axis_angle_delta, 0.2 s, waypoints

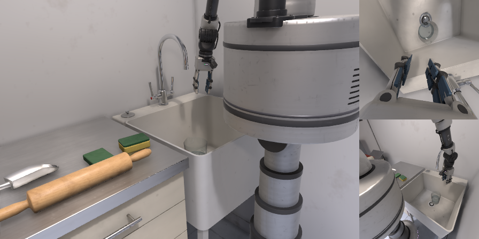R 550 -233 404, 17 1 -98, 52 85 10, 46. Camera -325 659 722, 71 -60 -36, -66 -75 -6

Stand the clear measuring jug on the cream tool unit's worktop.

position: -6.2 2.4 -6.5; rotation: 0.02 0.63 -0.78 9.6; gripper: 5.3
